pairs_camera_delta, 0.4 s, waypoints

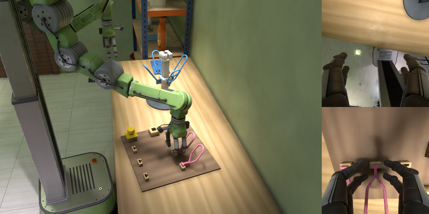R 65 182 1256, -4 82 57, -35 -55 76, 38, tips 19 -27 147, 18 27 146, -18 27 146, -18 -26 146. L -295 -330 1631, -1 81 59, 33 56 -76, 126, tips 18 74 147, 18 -74 147, -18 -74 147, -18 74 147. Base. Camera 1737, 1 -81 -59

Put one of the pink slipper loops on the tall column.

R: position x=+25 y=+7 z=+17 rotation rx=+0.0 ry=+0.1 rz=-0.1 grip=-7 thumb thumb_x=+0 thumb_y=+5 thumb_z=+0 index index_x=+0 index_y=-4 index_z=+0 middle middle_x=+0 middle_y=-5 middle_z=+0 ring ring_x=+0 ring_y=+4 ring_z=+0 | L: position x=+0 y=+0 z=+0 | base forward=+0 left=+0 turn_left=+0.0
